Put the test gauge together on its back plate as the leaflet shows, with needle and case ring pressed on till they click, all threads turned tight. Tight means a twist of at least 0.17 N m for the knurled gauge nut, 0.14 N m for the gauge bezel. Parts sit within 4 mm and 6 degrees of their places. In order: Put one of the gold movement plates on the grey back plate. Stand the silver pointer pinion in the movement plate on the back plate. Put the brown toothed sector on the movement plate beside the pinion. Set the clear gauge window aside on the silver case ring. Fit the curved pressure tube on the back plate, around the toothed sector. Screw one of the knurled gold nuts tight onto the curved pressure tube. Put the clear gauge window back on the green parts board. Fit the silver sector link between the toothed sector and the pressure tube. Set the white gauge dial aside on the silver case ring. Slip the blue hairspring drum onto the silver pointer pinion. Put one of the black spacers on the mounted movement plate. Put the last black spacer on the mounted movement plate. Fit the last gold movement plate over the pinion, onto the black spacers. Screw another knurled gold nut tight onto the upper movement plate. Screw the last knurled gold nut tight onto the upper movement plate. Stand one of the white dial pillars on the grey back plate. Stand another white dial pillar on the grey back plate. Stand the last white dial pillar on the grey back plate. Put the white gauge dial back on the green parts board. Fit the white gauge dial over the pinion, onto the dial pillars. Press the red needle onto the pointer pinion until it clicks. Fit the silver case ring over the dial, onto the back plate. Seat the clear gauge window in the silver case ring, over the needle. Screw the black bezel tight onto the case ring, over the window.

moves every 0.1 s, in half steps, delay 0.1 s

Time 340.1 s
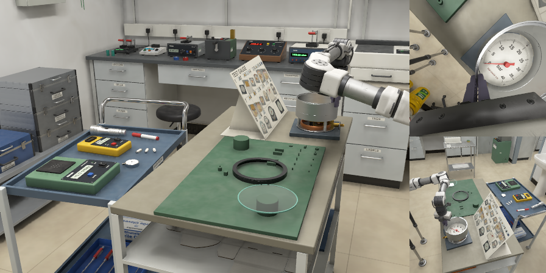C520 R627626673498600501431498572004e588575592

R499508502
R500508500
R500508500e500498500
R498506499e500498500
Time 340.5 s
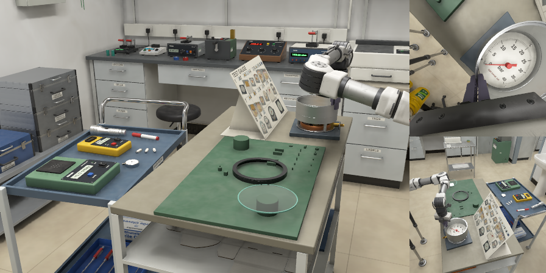C520 R628628673498600501431498573004e587576592

R498506499
R500508500
R500508500
R500508500
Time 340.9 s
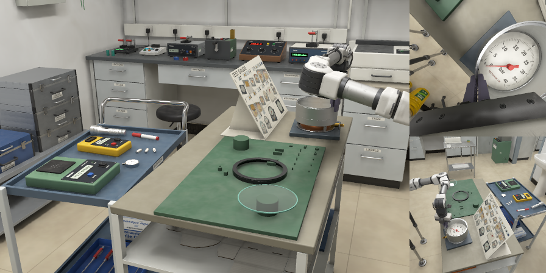C520 R627630673498600501431498573004e587577592

R500508500
R499508502
R499508502
R500508500e500500500
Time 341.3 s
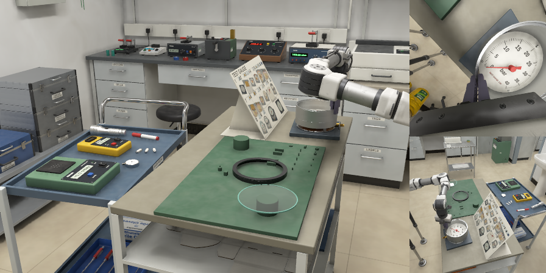C520 R627633673498600501431498573004e587578592

R500508500e500500500
R500506500e500500500
R500506500
R500508500
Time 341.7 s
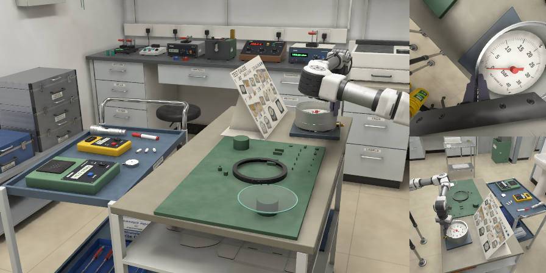C520 R627635673498600501431498573004e587579592

R498508499
R500508500
hold
hold
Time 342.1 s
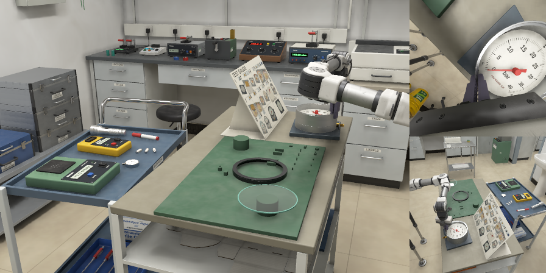C520 R628638673498600501431498573004e587581592

hold
R497502501500500500510
R497502501500498500507
hold
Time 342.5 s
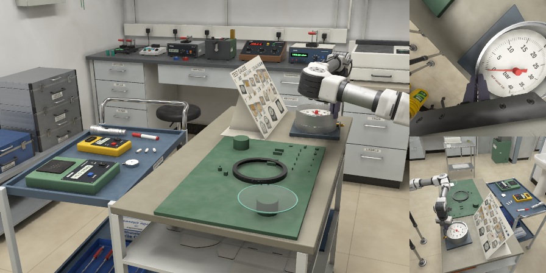C520 R628638673498600500431499573004e587581593

hold
hold
hold
R501484498e503484499
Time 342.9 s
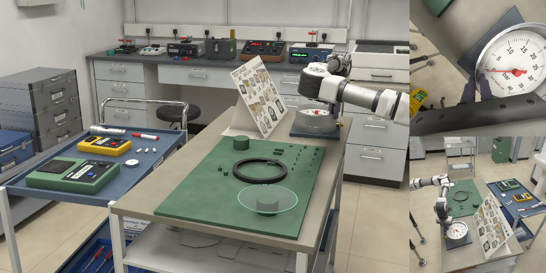C520 R627638673498600500431498572011e587581592

R500458496e502472494
R488444477e493468475
R467450449e477474447
R449470421e463488419
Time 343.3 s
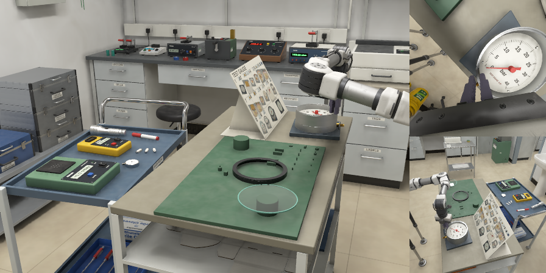C520 R627631671498600501431498572011e586576590

R441488409e458500404
R441502405498502499500e462504397
R441506405e468506393
R439506404e475508391
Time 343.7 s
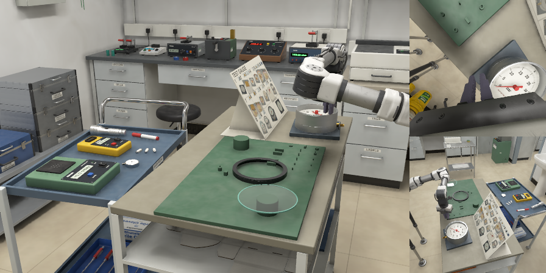C520 R615627653498600501431498572011e578575571

R439506404e482510390
R439504404e489510389
R441504405e496512387
R441504405e503514390
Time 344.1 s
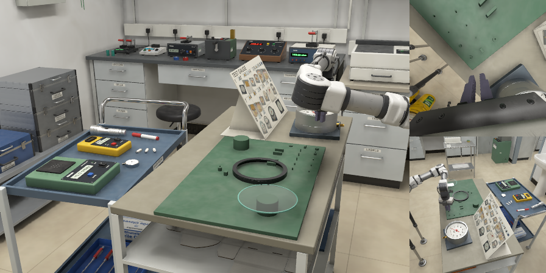C520 R603628634498600501431498573011e574577548

R441504405e510518391
R438504406e517516394
R439506404e524516397
R439504404e531516398
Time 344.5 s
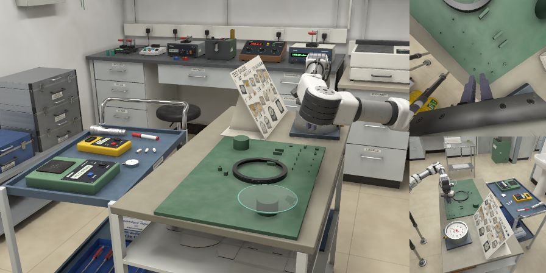C520 R591629614499600501431499573011e576581525

R439504404e535520402
R440504407e539518410
R441504405e543518416
R441504405e546512424
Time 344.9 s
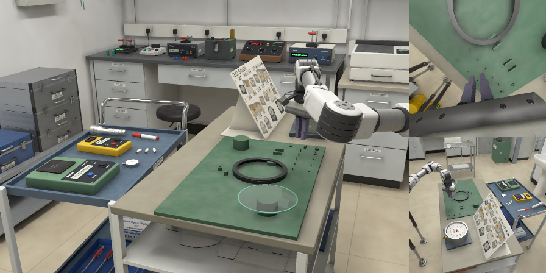C520 R580630596499600501431499573011e583584504

R439504404
R446504414
R456504429
R470502454
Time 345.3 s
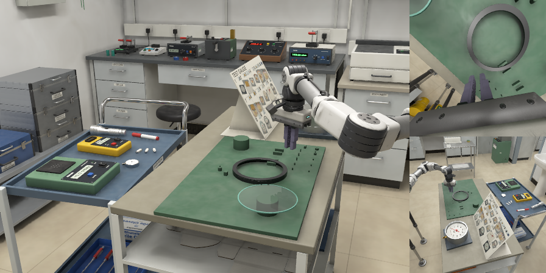C520 R566631575499600501431499573011e593588489

R485500478
hold
hold
hold
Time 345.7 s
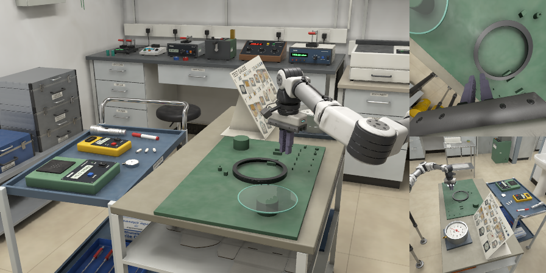C520 R562631569499600501431499573011e596590486

B498499500
B496494500
B492487500
B487480500
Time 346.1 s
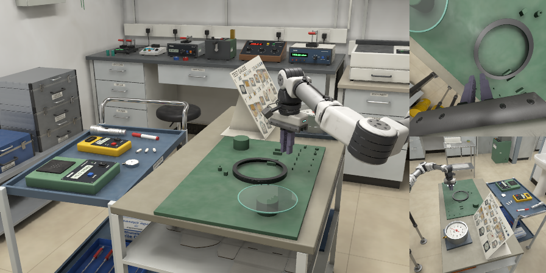C520 R564631569499600501431499573011e597590486

B482473500
B479468499
B477464499
B475461499
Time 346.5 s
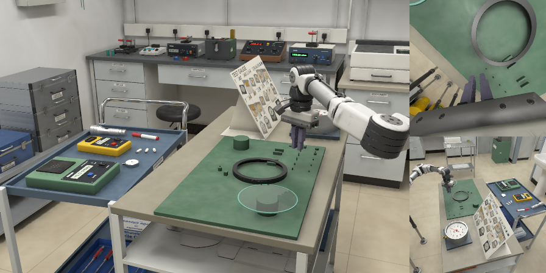C520 R575631578499600500431499573011e606590494

B473458500
B473458500
B473458500
B474460499
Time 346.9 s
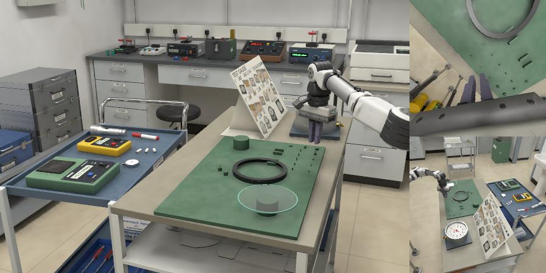C520 R592631590499600500431499573011e622590506

B476463500
B479467500
B482472500
B485477499
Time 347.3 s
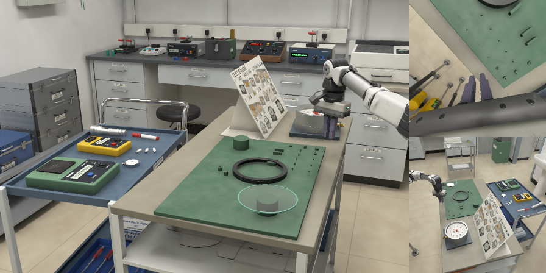C520 R604631600499600500431499573011e637590517

B489484500
B494491500
hold
hold
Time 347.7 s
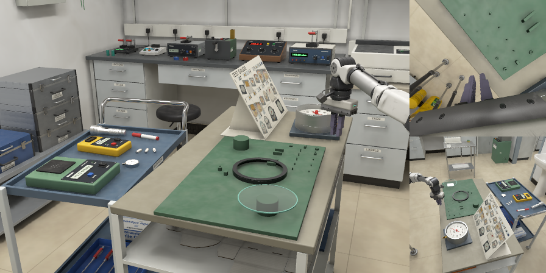C520 R612631605499600500432499573011e644590523

hold
hold
hold
hold
R482504475493486510504e516462487
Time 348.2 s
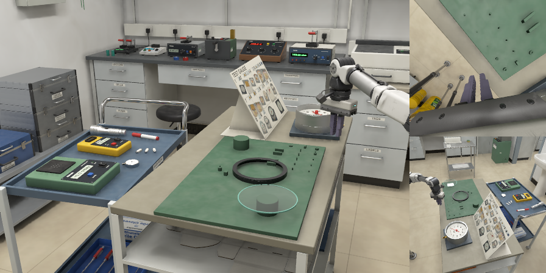C520 R611631605499600500432499573011e644590523

R465506446486470522500e533438473
R447506416482456536500e543448466
R437508403483450545500e545466465
R431510397484446552500
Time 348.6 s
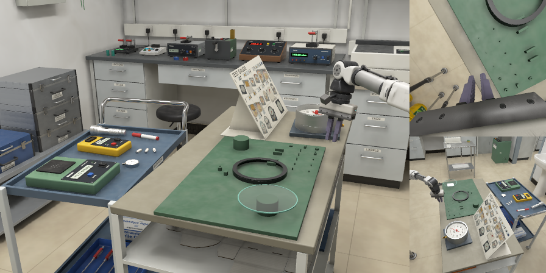C520 R603632593482598489417491556015e650581518

R432508395487448555500
R432504395491450557500
R432504395494452559500e540508467
R432504395499454563500e540518467
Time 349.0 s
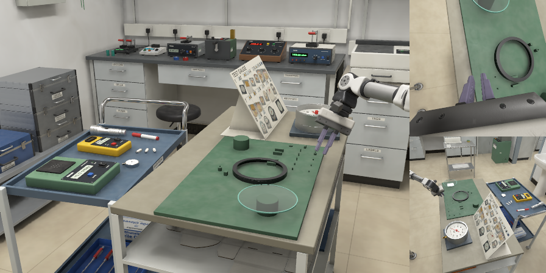C520 R589634571454583469412461525015e659579511

R434502395502458566500e538540468
R434502395506462568500e538570466
R435502398507466570500e537576470
R437502397511470572500
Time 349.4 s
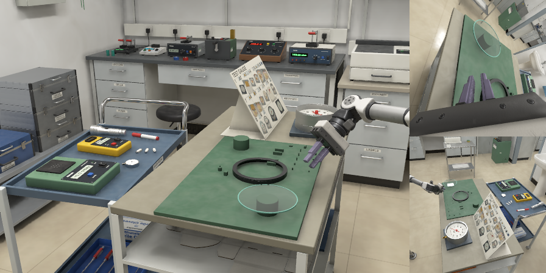C520 R576634550432557454435424501015e667587505

R440502402511476570500
R454518424509484554500
R472532453505492535500e513556499
R488526482502496516500e504530502
